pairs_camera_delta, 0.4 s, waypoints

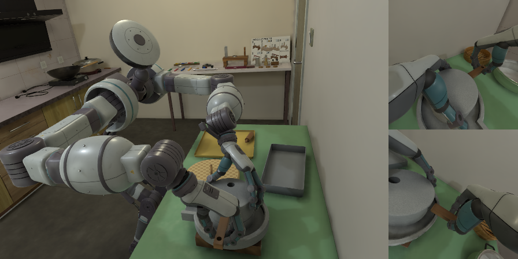R 69 267 678, 10 90 42, 96 2 -27, 18, tips 22 36 153, 30 75 154, 6 75 154. L 110 204 811, -27 96 -4, -77 -19 61, 119, tips 24 33 141, 30 -138 148, 6 -137 150. Camera 678, -10 -90 -42

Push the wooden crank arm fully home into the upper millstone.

R: position x=+3 y=-5 z=+12 rotation rx=-0.5 ry=+1.5 rz=+0.4 grip=-15 thumb thumb_x=+1 thumb_y=+18 thumb_z=-5 index index_x=-1 index_y=-11 index_z=-4 middle middle_x=+1 middle_y=-7 middle_z=-3 | L: position x=+0 y=+3 z=+1 rotation rx=-0.2 ry=+0.3 rz=-0.3 thumb thumb_x=-3 thumb_y=-1 thumb_z=+0 index index_x=+0 index_y=+4 index_z=+2 middle middle_x=+0 middle_y=+1 middle_z=+0
